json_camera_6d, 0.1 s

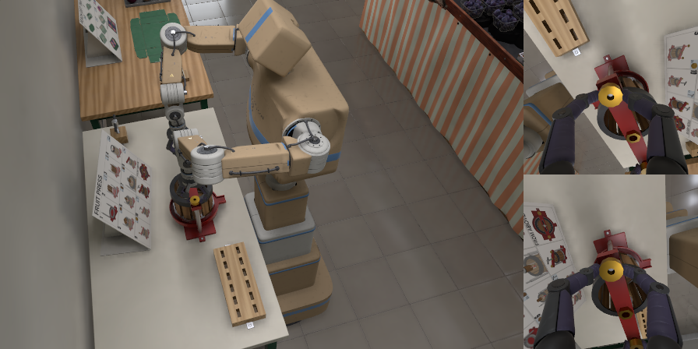R -307 -79 1766, 0 64 77, 100 2 -2, 27, tips 0 -22 145, 0 22 146. L -241 91 1627, -1 64 77, -100 -7 5, 27, tips 0 22 145, 0 -22 146. Base. Camera 1537, 1 -64 -77
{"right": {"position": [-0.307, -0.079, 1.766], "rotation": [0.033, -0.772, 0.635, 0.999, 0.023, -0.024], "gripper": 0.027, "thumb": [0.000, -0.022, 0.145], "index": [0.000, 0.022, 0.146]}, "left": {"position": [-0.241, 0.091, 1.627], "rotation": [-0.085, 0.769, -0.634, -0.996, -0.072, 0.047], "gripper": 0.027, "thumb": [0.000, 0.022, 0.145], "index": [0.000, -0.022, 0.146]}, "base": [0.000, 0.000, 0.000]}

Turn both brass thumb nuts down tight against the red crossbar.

{"right": {"position": [-0.307, -0.079, 1.766], "rotation": [0.491, -0.674, 0.551, 0.871, 0.377, -0.314], "gripper": 0.012, "thumb": [0.000, 0.013, 0.126], "index": [0.000, -0.029, 0.112]}, "left": {"position": [-0.241, 0.090, 1.626], "rotation": [-0.543, 0.645, -0.537, -0.840, -0.422, 0.342], "gripper": 0.012, "thumb": [0.000, -0.014, 0.124], "index": [0.000, 0.028, 0.112]}, "base": [0.000, 0.000, 0.000]}
